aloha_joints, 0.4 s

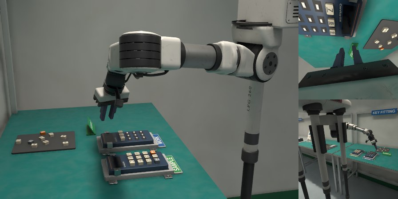R joints -17 99 102 120 -78 -52 -32, 574 -376 95, 10 -44 -89, 97 23 0, 24. Torso joints 654. Base. Camera 844 863 508, -32 -91 -27, -94 33 0
[-0.291, 1.730, 1.777, 2.098, -1.359, -0.903, -0.560, 0.22, 0.654, 0.000, 0.000, 0.000]

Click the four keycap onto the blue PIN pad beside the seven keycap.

[-0.109, 1.743, 1.778, 1.879, -1.229, -1.105, -1.173, 0.22, 0.655, 0.000, 0.000, 0.000]
